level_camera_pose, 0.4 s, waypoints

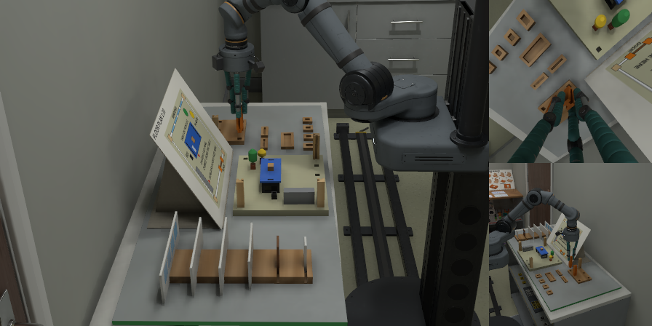R -46 835 1830, -1 100 0, -5 0 -100, 22. Base. Camera 958, -2 48 87, 100 4 0
R488709707499600500495500400022 B500500500

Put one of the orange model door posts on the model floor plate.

R497696701500600500495500400018
